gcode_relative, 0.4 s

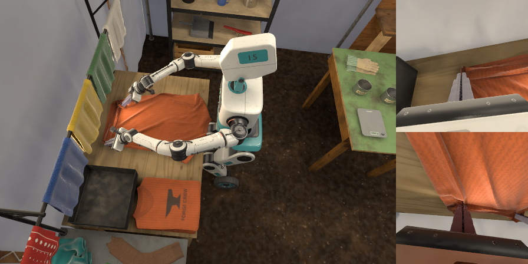R 739 -31 844, 64 18 -75, -15 98 11, 2. L 783 251 827, 70 -6 -71, -6 -100 2, 3. Base. Camera 264 866 2304, -1 -46 -89, -99 -9 6

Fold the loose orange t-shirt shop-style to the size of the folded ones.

T1 G91 G1 X8.9 Y-25.1 Z20.8 A-5.8 B-1.2 C2.4 S0.7
T2 G91 G1 X0.0 Y0.0 Z0.0 A0.0 B0.0 C0.0 S0.0
